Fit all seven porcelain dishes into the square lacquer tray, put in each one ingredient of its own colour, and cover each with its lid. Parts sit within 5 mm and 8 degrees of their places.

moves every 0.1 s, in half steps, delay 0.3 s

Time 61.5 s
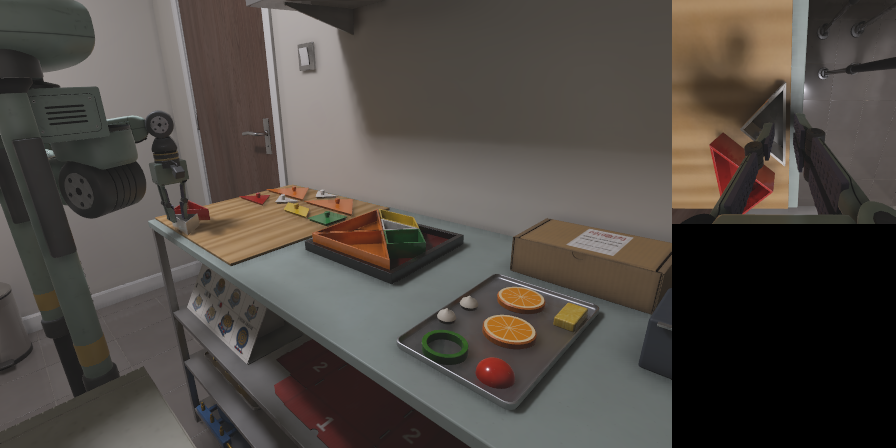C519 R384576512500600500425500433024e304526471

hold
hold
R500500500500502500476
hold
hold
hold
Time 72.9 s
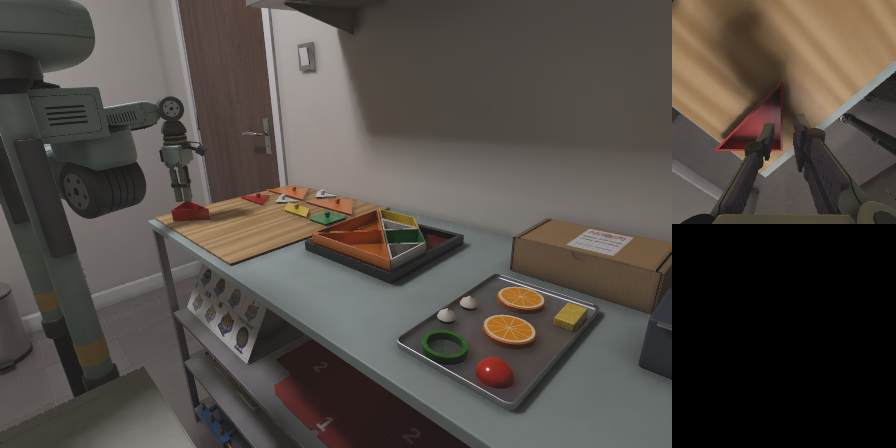C519 R383568533500600499495499400024e311519481

R502502501
hold
hold
hold
hold
hold
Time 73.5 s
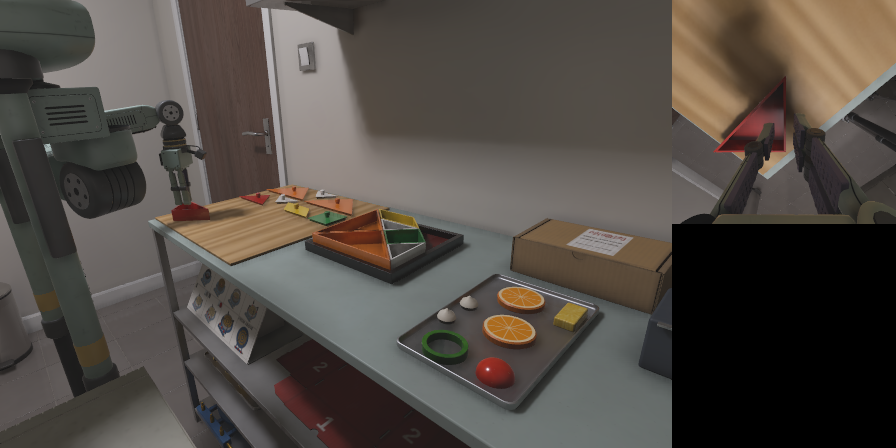C519 R382571534500600500494500400024e310520480

R501506498
R501512498
R499520498
R498530499500498500500
R500536500
R502532501
R501524498
R500514500
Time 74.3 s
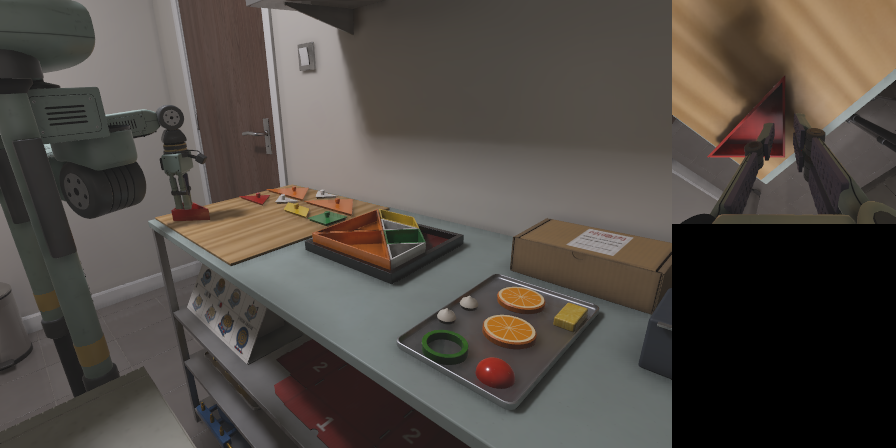C519 R382574533500600500494500400024e310522480

hold
R500502500
R500500500500500500476
hold
R500500500
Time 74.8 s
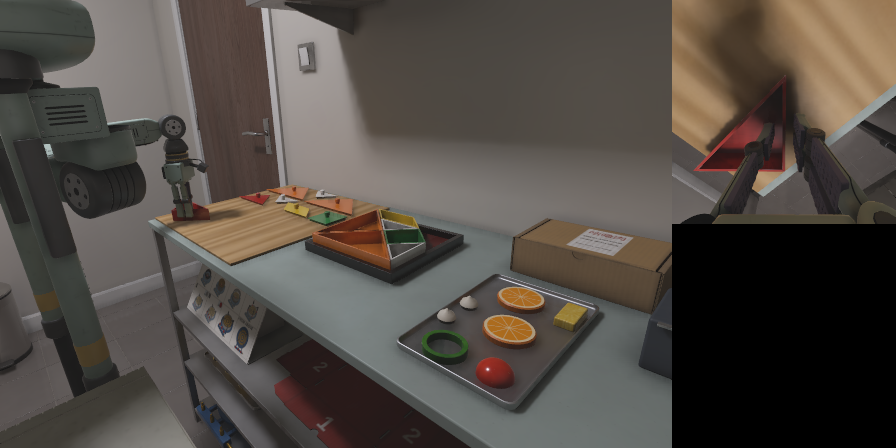C519 R382580533500600500495500400024e309525481

hold
hold
hold
hold
hold
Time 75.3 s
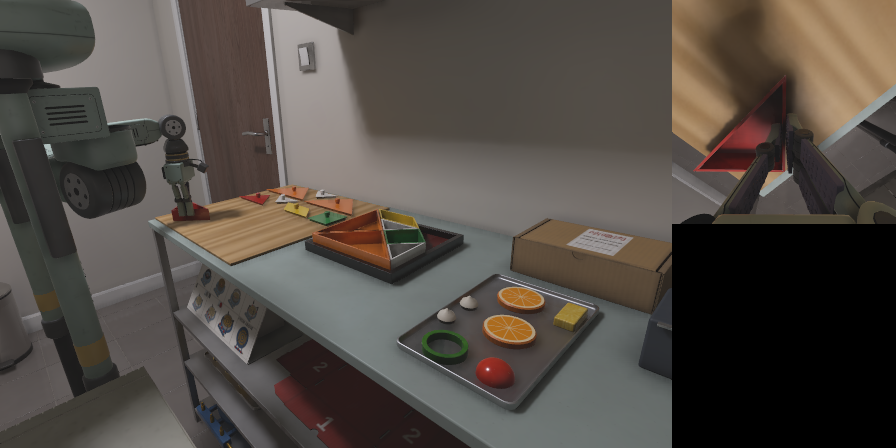C519 R382580533500600500495500400003e309525480

hold
hold
R500492500
R500482500
R500460500
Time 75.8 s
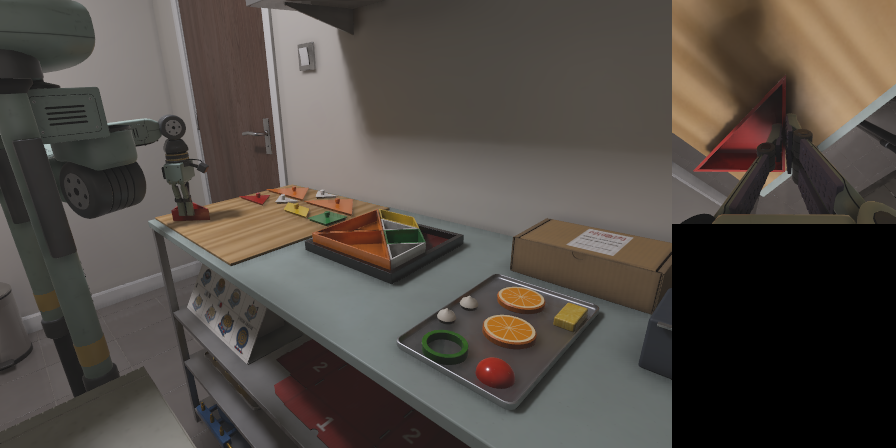C519 R382580533500600500495500400003e309525480

R502442499500500500500
R509434496500496500500
R523442492500492500500
R551460483500480500500
R578482474500470500500
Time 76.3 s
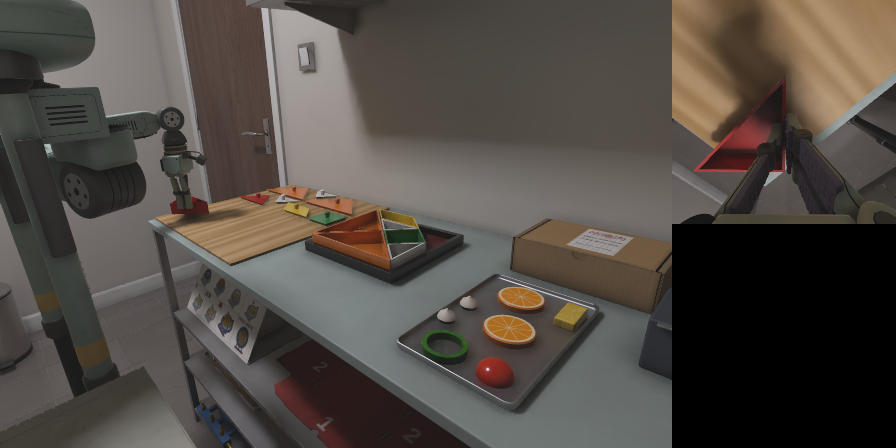C519 R382573533500600500495500400003e310521480

R601494466500462500500
R613500461500456500500
R618500459501454498500
R620500457501452498500e579478566
R622500458501452498500e589494573
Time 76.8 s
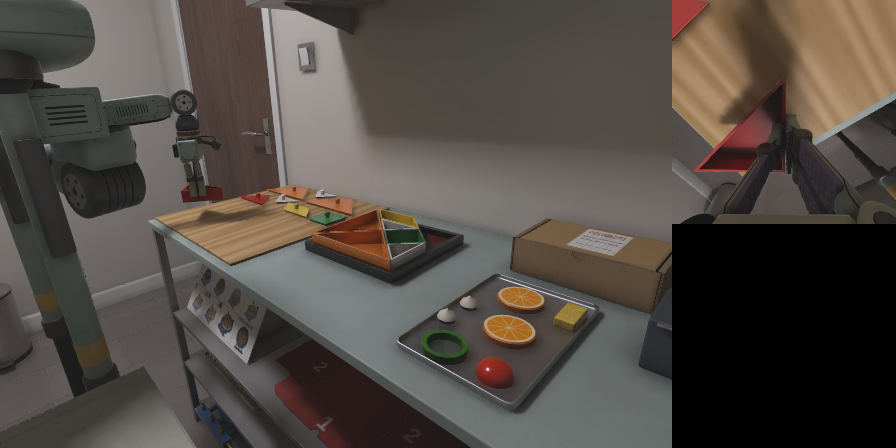C519 R398564528499600500516500401003e318512488

R622500460501452498500e600504574
R624498458501452498500e609502568
R620498459500452500500e613494555
R622498460500452500500e621502551
R625500456501450498500e626498540
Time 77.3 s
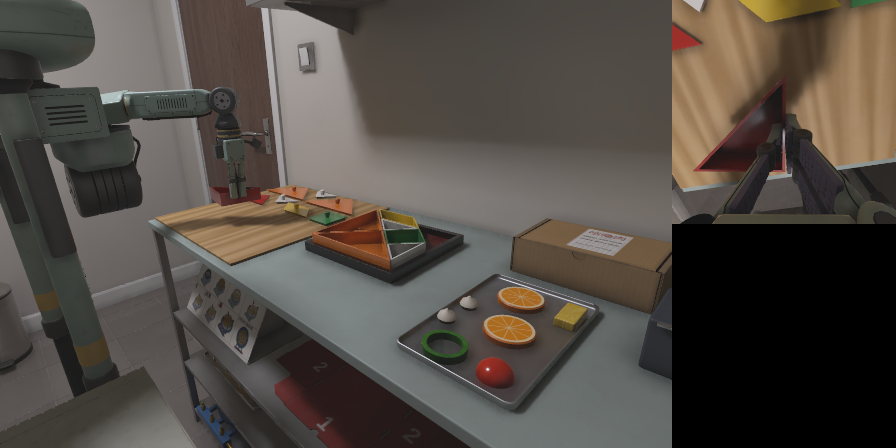C519 R430564517500600500556500417003e341506506

R622500458501452498500e624510533
R620498459502452499500e629510522
R622500460501452498500
R622500460501452498500
R624498458501452498500e627494486
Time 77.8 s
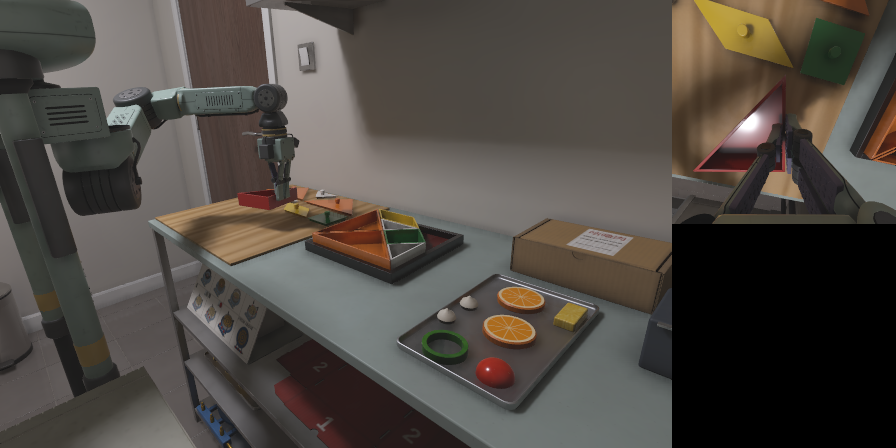C519 R462564506500600499586500448003e373506518

R620498459502452499500e623518485
R622500460500452500500e624518475
R622500460500452500500e621510462
R619498461501452498500e616502450
R622498458502450499500
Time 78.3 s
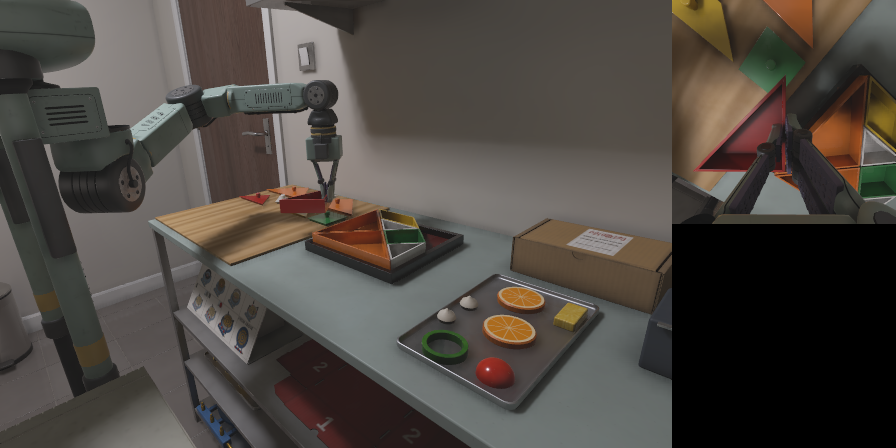C519 R494564495500600500599500489003e407507517

R621500462502452499500
R621500462501452498500
R621500462501452498500
R619500463501454498500
R600502468502462499500
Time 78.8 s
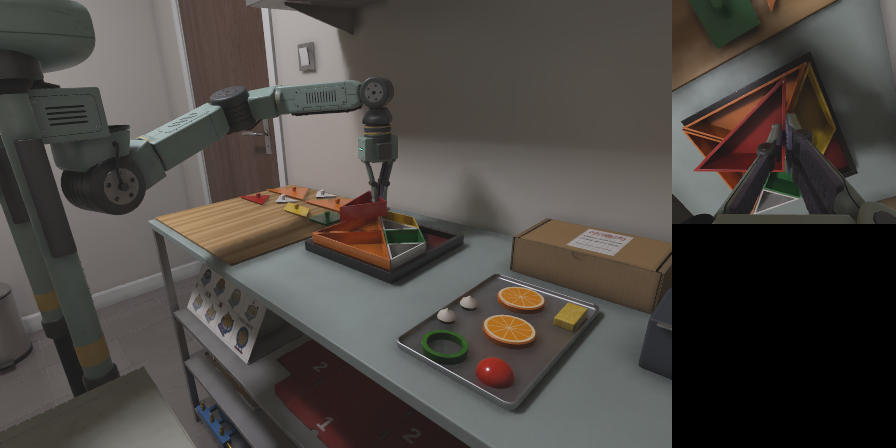C519 R526564484499600500595501532003e439509502

R579506477503468497500
R549512487503480497500
R524514496501490498500
R508512502
R501508504
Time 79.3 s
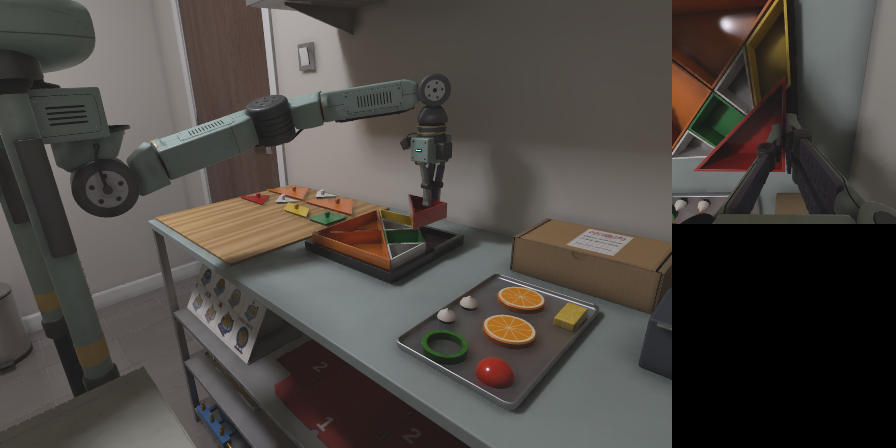C519 R554565474499600500576501565003e465515474

hold
R499500502
hold
hold
hold
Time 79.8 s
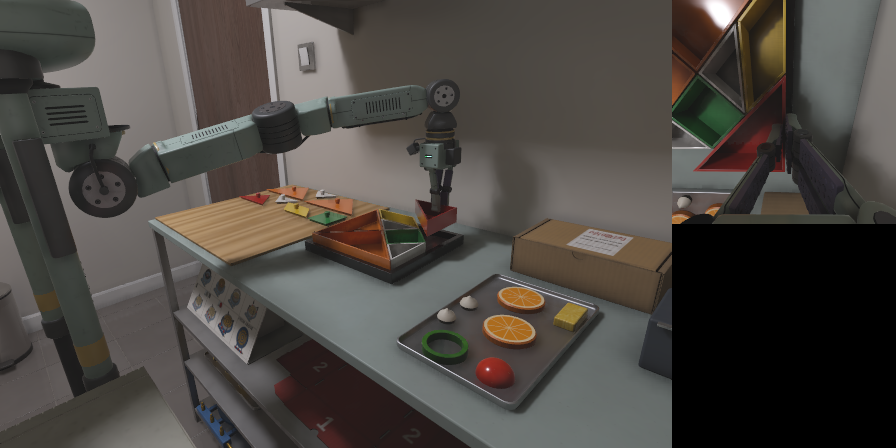C519 R557568473500600500573500568003e467518469

R500502500
R502506499498500499500
R502514499
R500520500
R498524501
R496524501
R496524499
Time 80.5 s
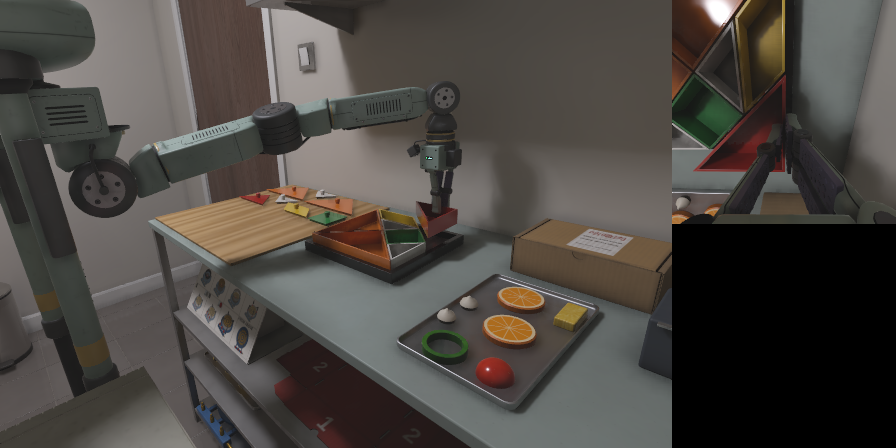C519 R558569473501600499573500568003e468519469

R498524499
R500524500
R500524500
R500518500
R500510500
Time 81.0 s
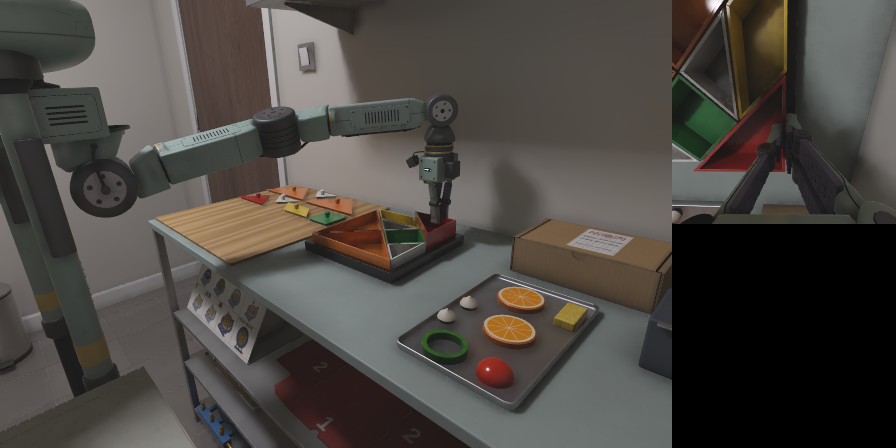C519 R557576473500600499573500568003e467521473

hold
R500502500498500499500
hold
hold
R500502500498500499510
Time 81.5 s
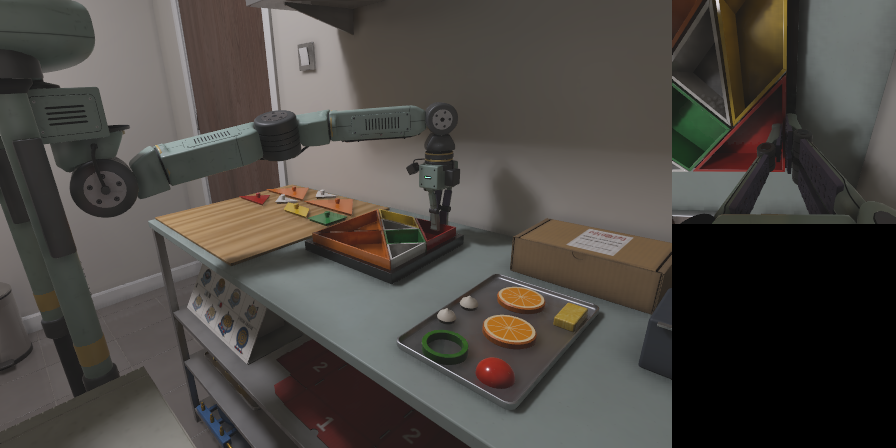C519 R557580473500600499573500568003e467523473

hold
hold
R500500500500500500500
hold
hold
R500494500
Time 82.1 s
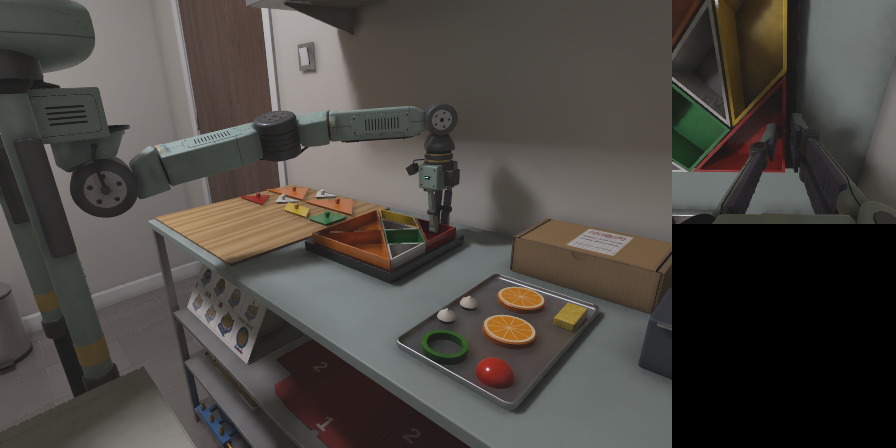C519 R557580473501600499573500568016e466523474

R500486500
R500470500
R500454500
R500446500
R500446500
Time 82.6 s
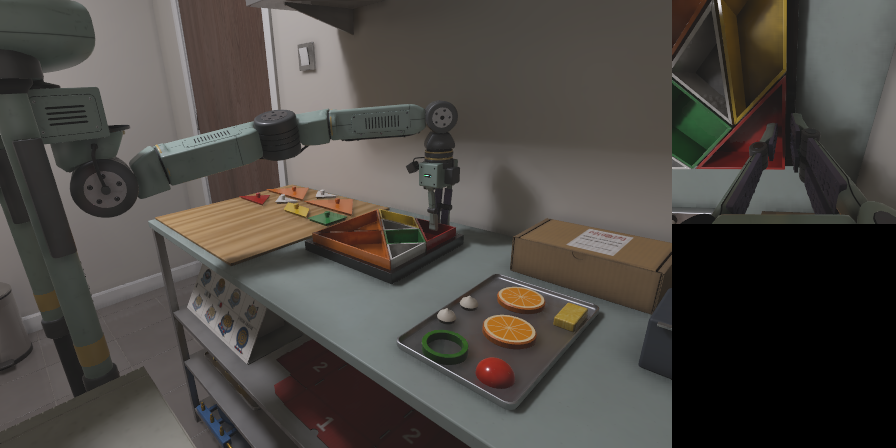C519 R557578473500600499573500568016e467522473

R501462498
R500480500
hold
hold
hold
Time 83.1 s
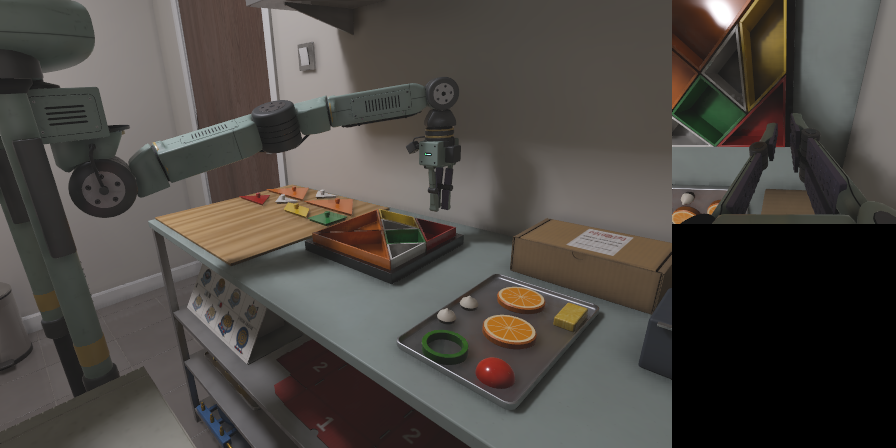C519 R557566473500600499573500568016e467517469

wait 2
R499500502 B500500499
R496500505500498500500 B500500498
R495500509 B500500497
R494500515500498500500 B500500495
R493500519500498500500 B501500494
R490500520500496500500 B501500492
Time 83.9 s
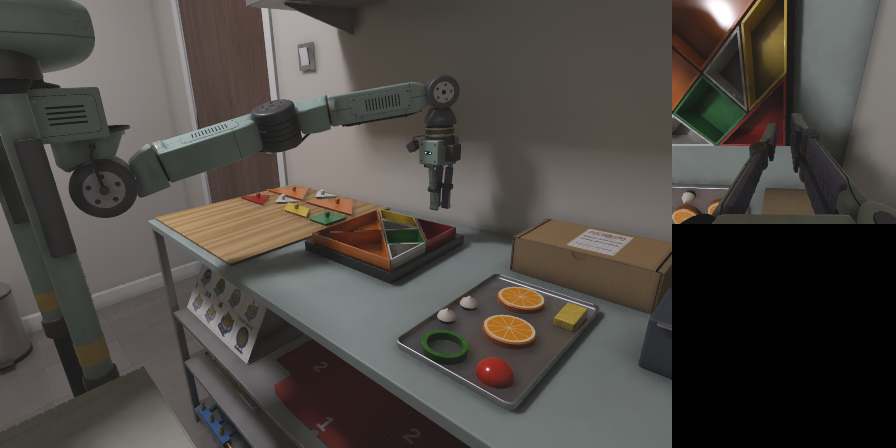C519 R557566473500600499573500569016e467517469

R489500526500496500500 B501500491
R485500529500496500500 B501500490
R483500531500496500500 B502500489
R482500534500494500500 B502500487
R481500538500494500500 B502500485
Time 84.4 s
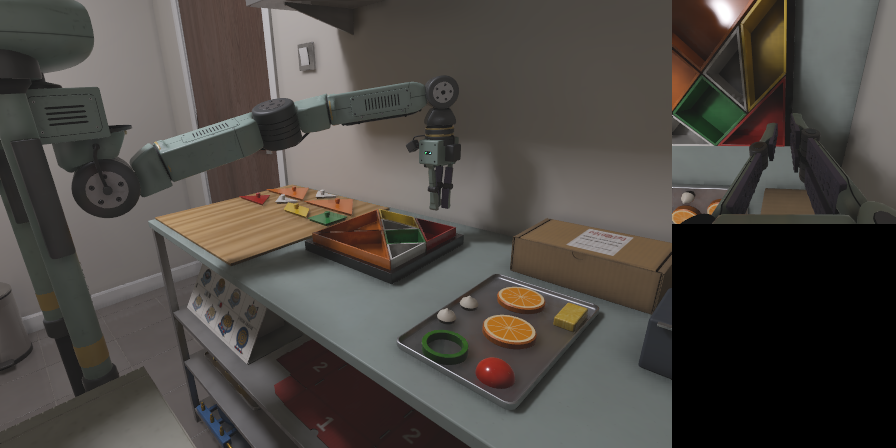C519 R557566473500600499573500569016e467516471

R480500542500494500500 B502500484
R477500545500494500500 B502500484
R476500547500494500500 B502500483
R475500551500492500500 B502500481
R475498553500492500500 B503500480
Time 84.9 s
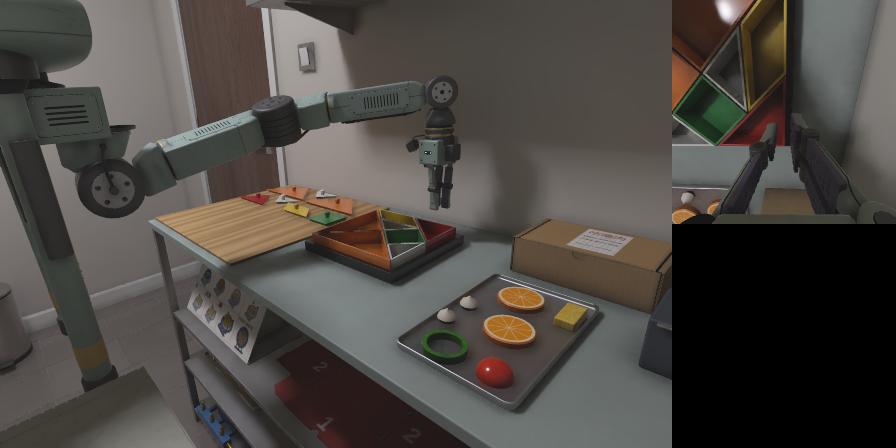C519 R557566473501600499573500569016e467515475

R472500554499492502500 B503500480
R472500556499492502500e469488535 B503500479
R469500560500490500500 B503500478
R468500562500490500500 B503500477
R469500564500490500500 B503500477
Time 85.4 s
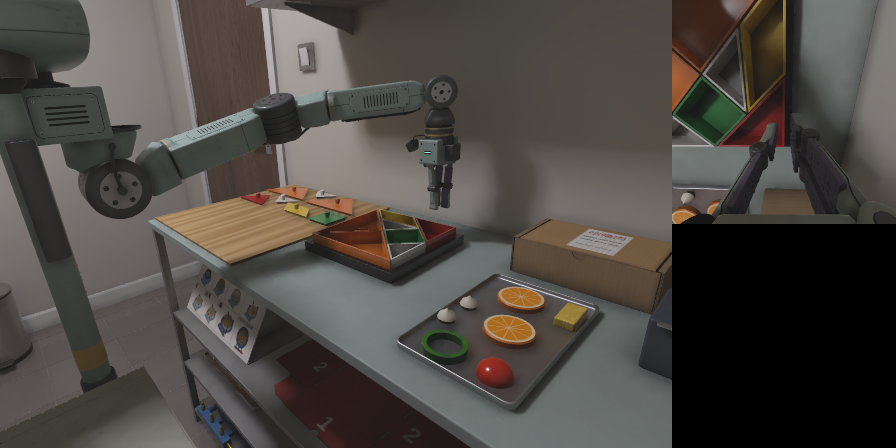C519 R557566474500600499573500569016e467514478

R469500564500492500500 B503500476
R467498565500492500500 B503499475
R464500567500490500500 B503499475
R464500567499490502500 B503500475
R464502569499490502500 B503500475
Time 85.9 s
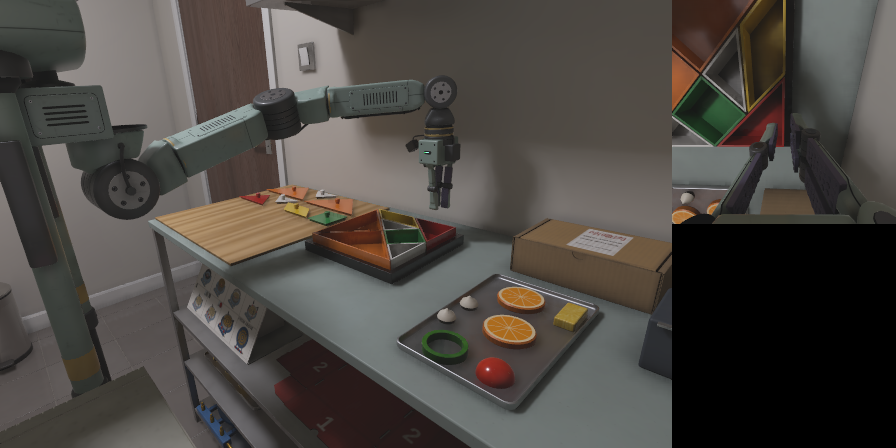C519 R557566474501600499573500569016e467511480

R466500569500490500500 B503500474
R466500569500490500500 B503500474
R464500569500490500500 B504500474
R464500569500488500500 B504500475
R466500567500490500500 B503500475
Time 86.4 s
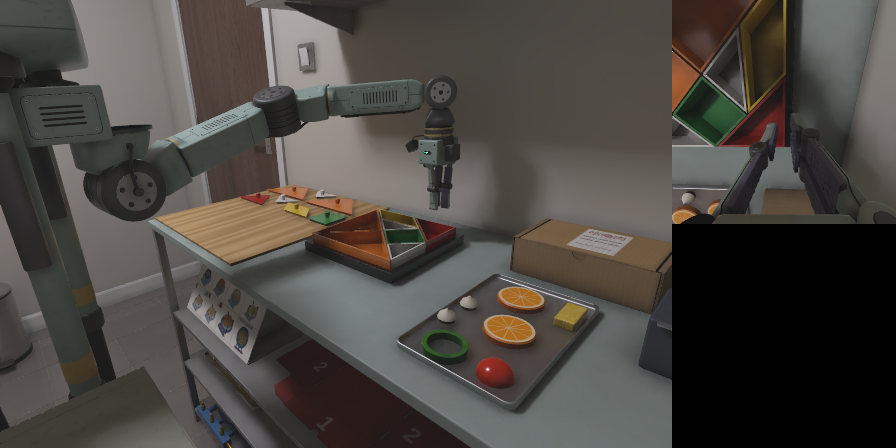C519 R557566473501600499573500568016e466510481

R466500567500490500500 B503500474
R467500565500490500500 B503500475
R466500567499490502500 B503500475
R467500565499490502500 B503500476
R467498564500490500500 B503500476
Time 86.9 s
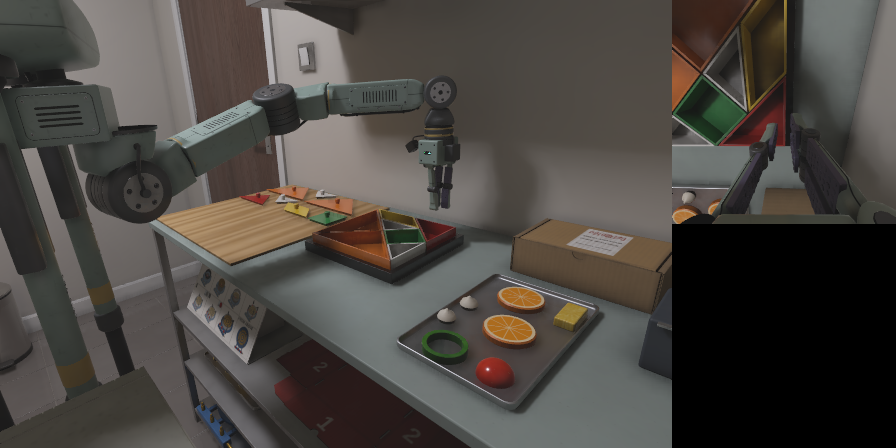C519 R557566473501600499573500569016e466509481

R468500562500490500500 B503500477
R468500562500492500500 B503500477
R471500558500492500500 B503499478
R472500556502492501500 B503499479
R472500554502492501500 B503500480
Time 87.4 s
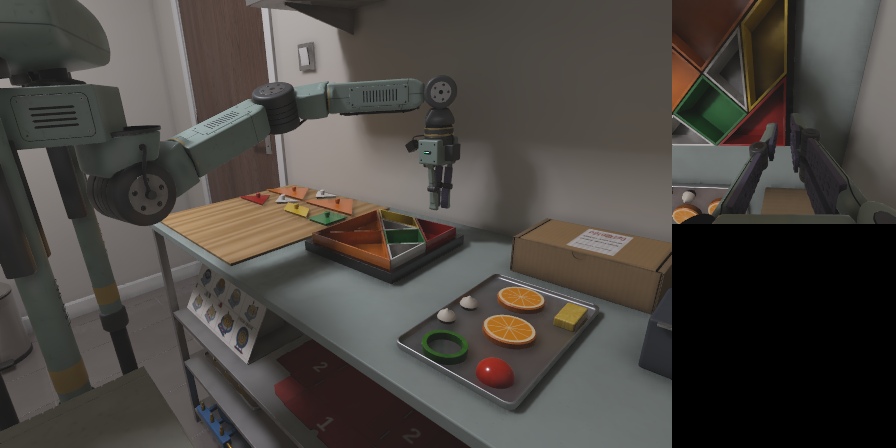C519 R557566473501600499573500569016e466508480

R475500551500492500500 B502500481
R476500549499492502500 B502500482
R477500543499494502500 B502500483
R480500542500494500500 B502500484
R480502540500494500500 B502500485
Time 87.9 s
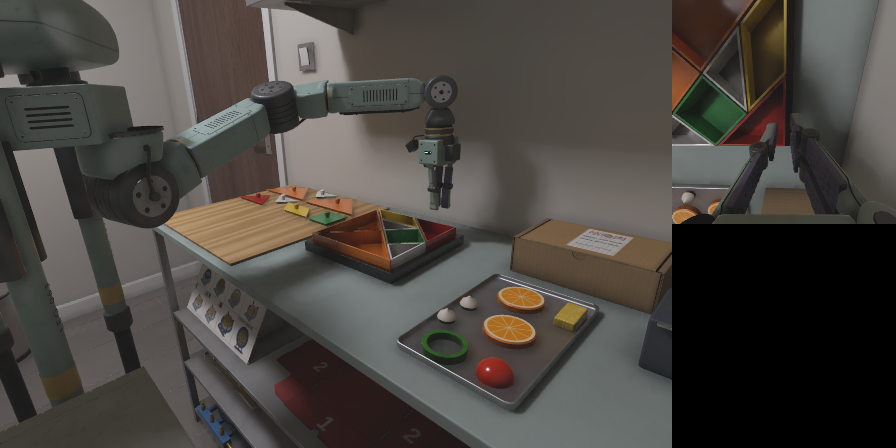C519 R557566473501600499573500569016e466508478

R481500538500494500500 B502500486
R484500533500496500500 B502500488
R485500529500496500500 B501500489
R487500525500496500500 B501500490
R490500522500496500500 B501500491
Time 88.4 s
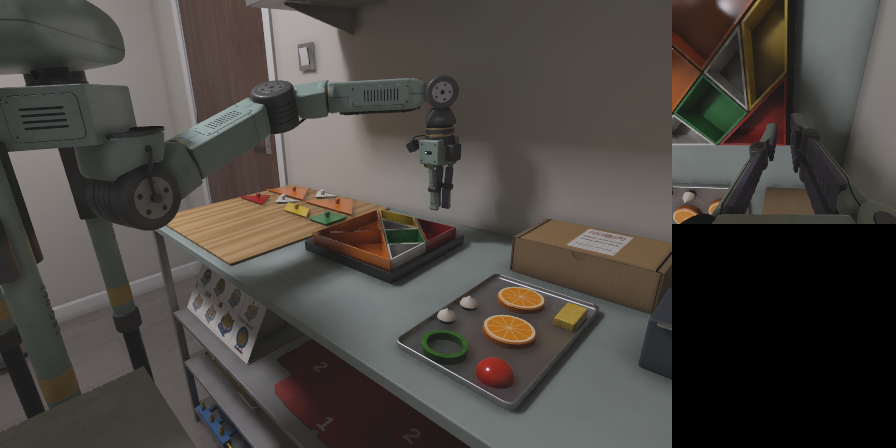C519 R557566473500600499573500568016e466508476

R492500521 B501500493
R494500515500498500500 B501500494
R493500510500498500500 B501500496
R496500507 B501500497
R498500506
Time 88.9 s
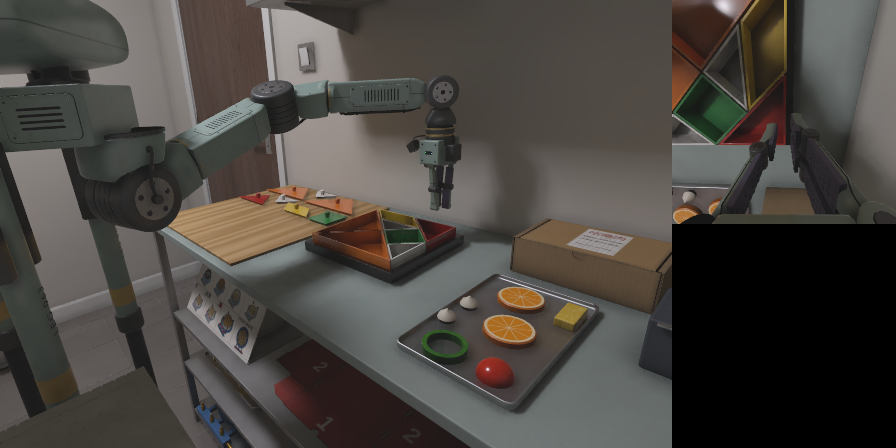C519 R557566473501600499573500568016e466507475

hold
hold
hold
hold
R499500496500504500526
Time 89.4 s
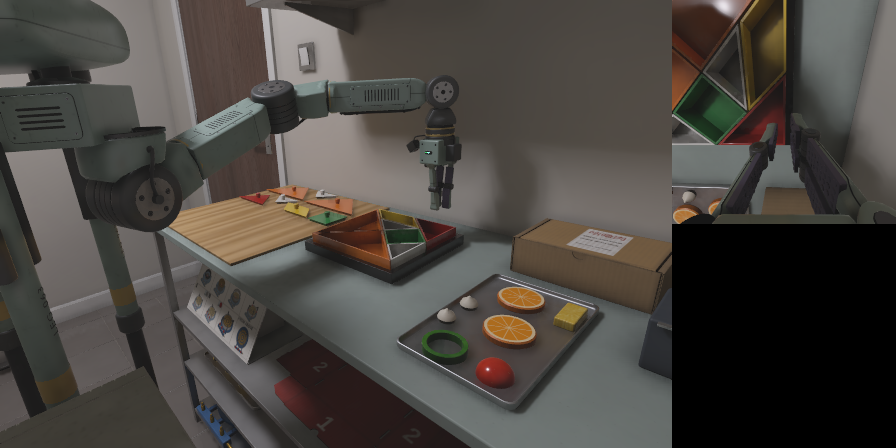C519 R557566473501600499573500568016e467507475

R499498489500512500500
R499498475500528500500
R498498456500546500500
R497500439500566500500
R495500428501578498500
R493500421501584498500
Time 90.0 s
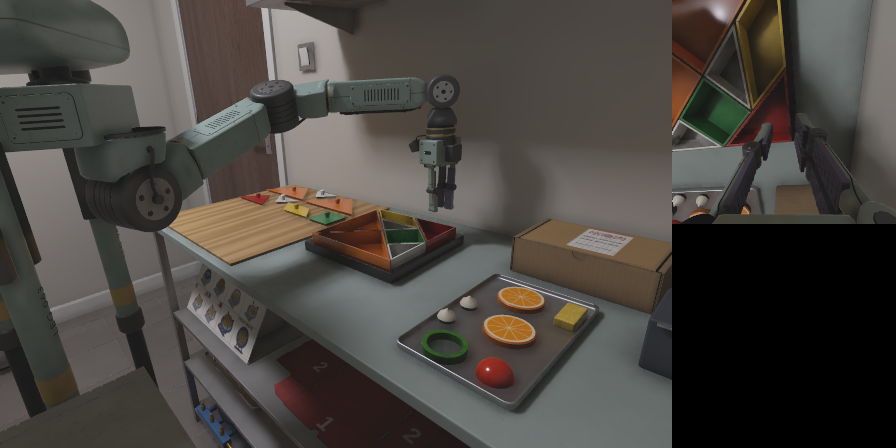C519 R557566469500600499582500557032e466507475

R493500421500584500500
R495500422500584500500
R495500422500584500500
R495500422500584500500
R495500424500584500500
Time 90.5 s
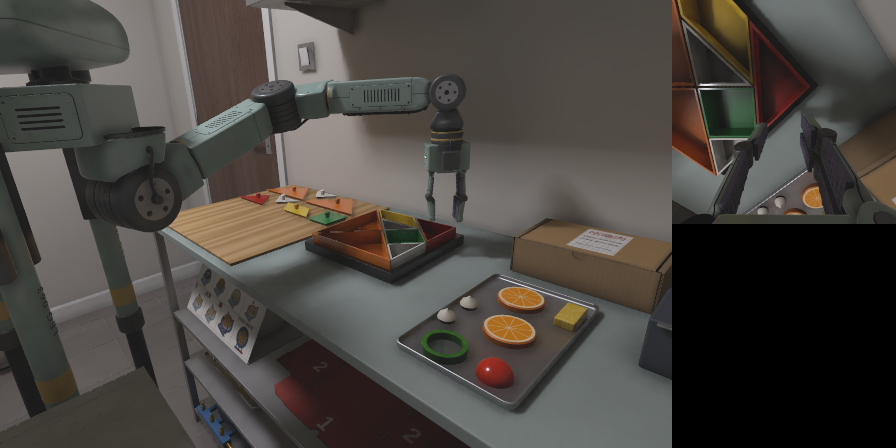C519 R555566450500600499599499489042e468507474

R496500420500586500500
R495500422500584500500
R495500422500584500500
R495500424500584500500
R495500424500584500500
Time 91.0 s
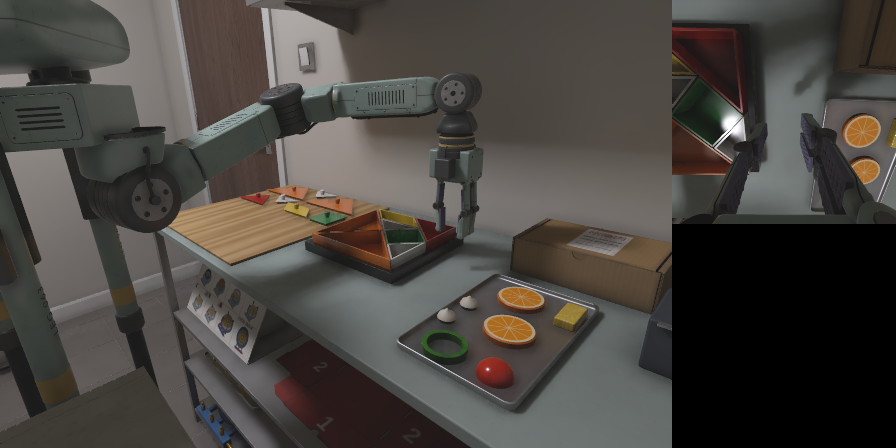C519 R554566429500600499563500422042e473509470

R494502419500584500500
R495500422500584500500
R495502424500582500500
R496512434500572500500
R496522447500558500500
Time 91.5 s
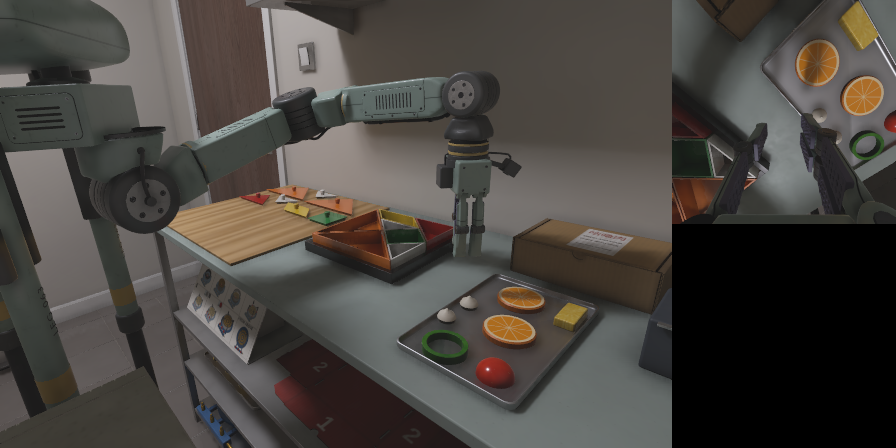C519 R553566408500600500491500400042e480511464

R499534468498536499500
R499540483498520499500
R500532494
R501518498
R500508500
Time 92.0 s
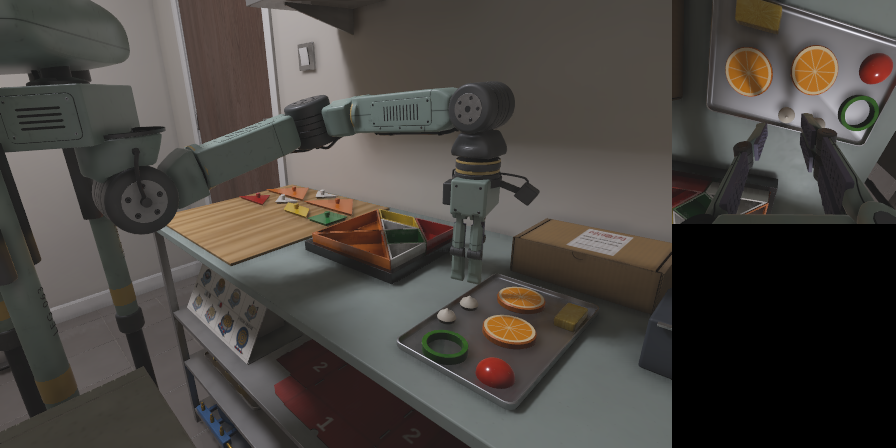C519 R552571395500600500443500418042e487515457

hold
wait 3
R500500500
hold
hold
hold
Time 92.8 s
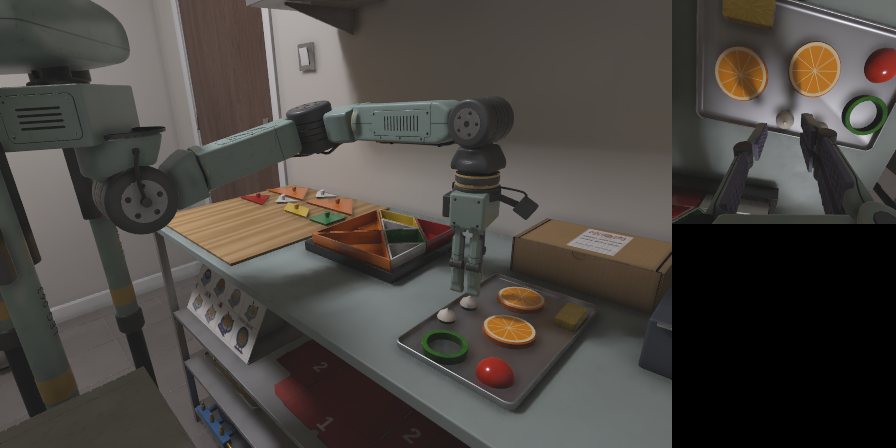C519 R552575394500600500441500419042e487518458

hold
R500502500
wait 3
R500504500
R498510499
R498522499
R500532500
R500536500
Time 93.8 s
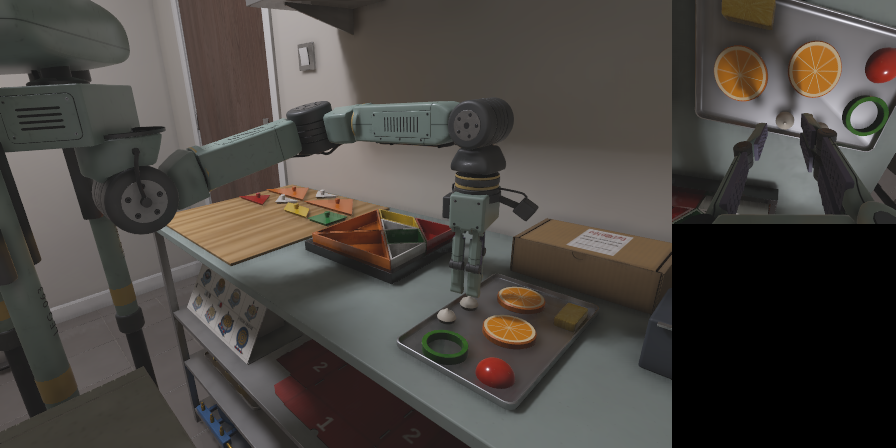C519 R552576394500600500441500419042e487518458

R500536500
R500526500
R500516500
hold
hold
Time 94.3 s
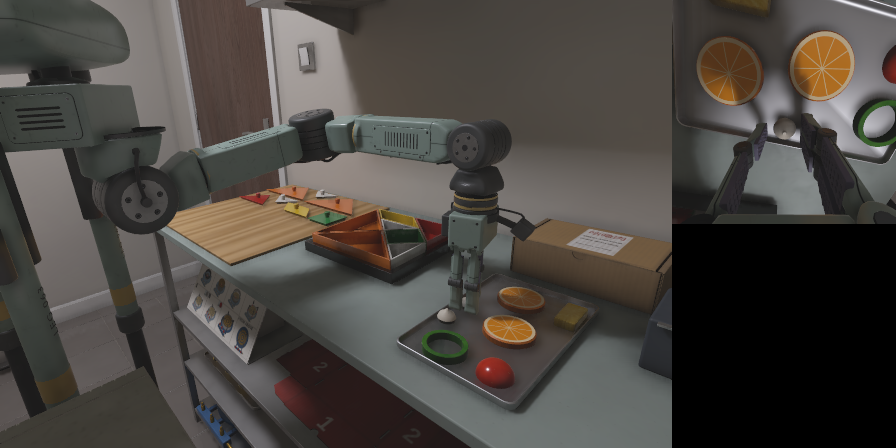C519 R552584394500600500441500419042e488522458

R500500500500500500484
hold
hold
hold
hold
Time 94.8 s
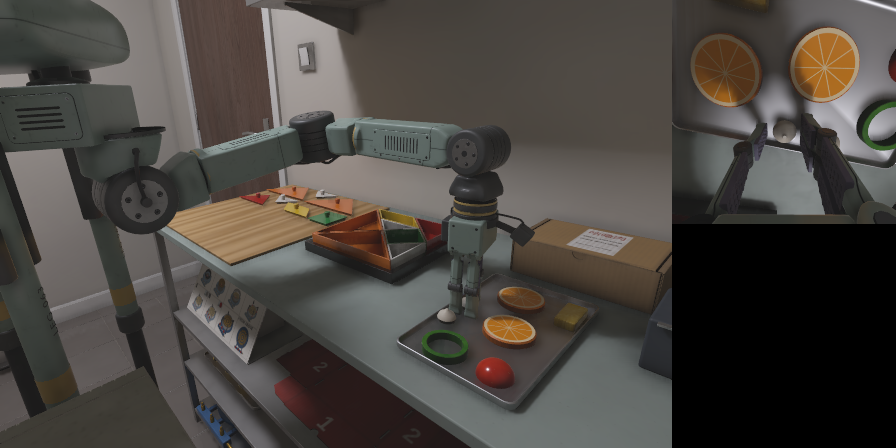C519 R552585394500600500441500419040e488523458

hold
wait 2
R500492500
R499480502
R498456506
R495436511
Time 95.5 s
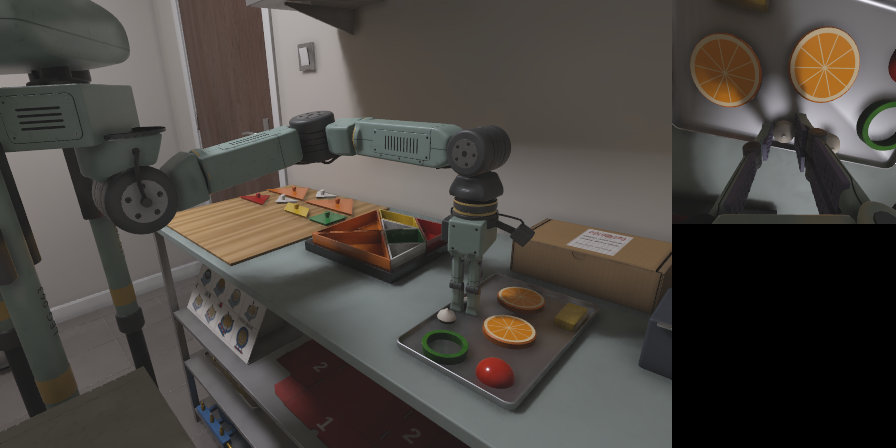C519 R552585394500600500441500419027e488523458

R482430532e478472521
R470438560
R456462589499502502500
R447482608
R441496619
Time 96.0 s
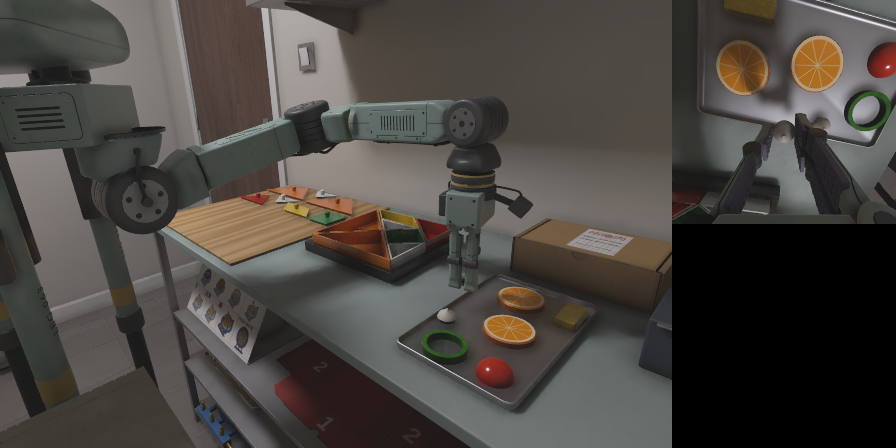C519 R550573397500600500441500419027e485517460

R442500617
R448504604
R456506587
R471512558
R485518529
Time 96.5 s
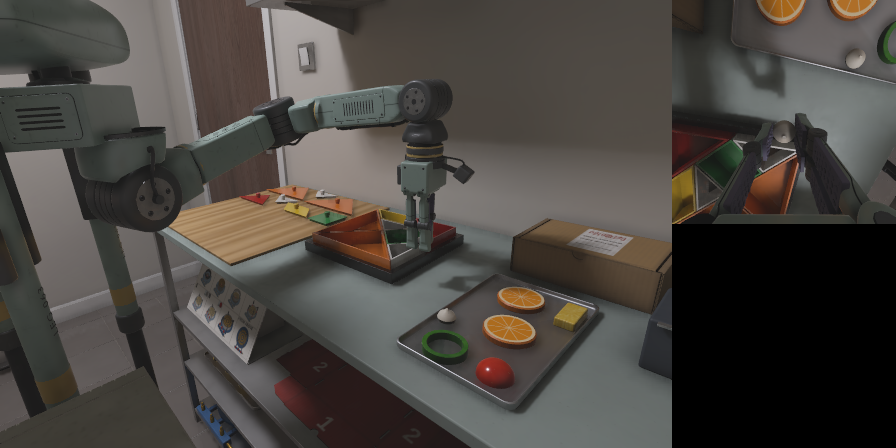C519 R536568425500600499441500420027e465516479

R495516511502500501500
R499510504
R500504500
hold
hold
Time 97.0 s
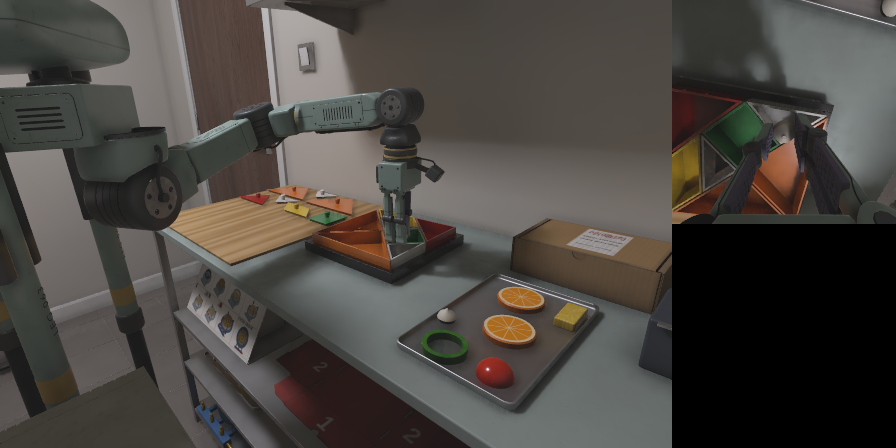C519 R530571438500600500441500420027e454518486

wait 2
R500502500
R500506500
R498514499
R498520499500502500500
R500516500
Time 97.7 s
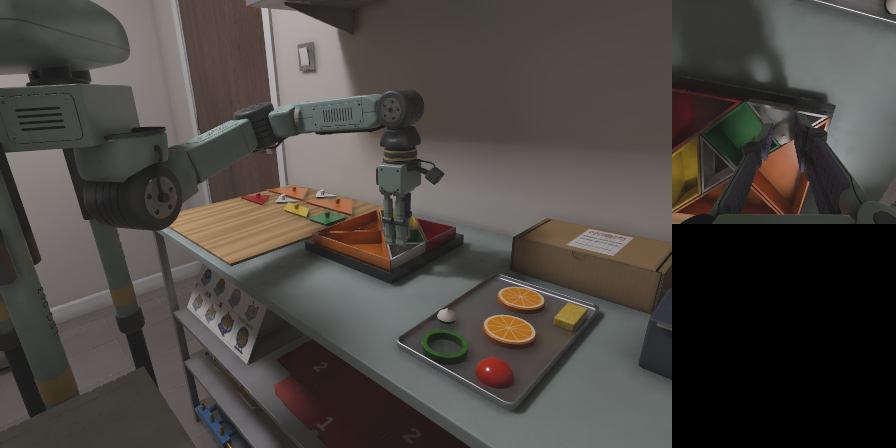C519 R530572438500600500441500420027e454518486

R502510501
R500504500
hold
hold
R500500500500500500509
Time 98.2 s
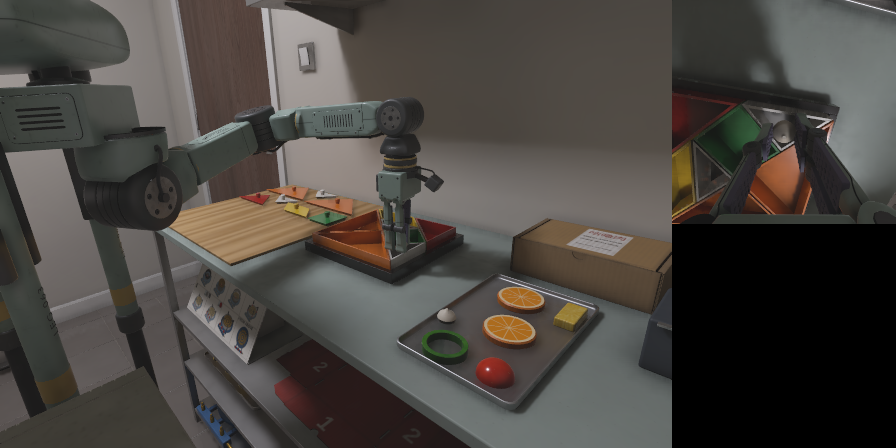C519 R530575438500600500440500420027e454520487

hold
hold
hold
hold
hold
hold
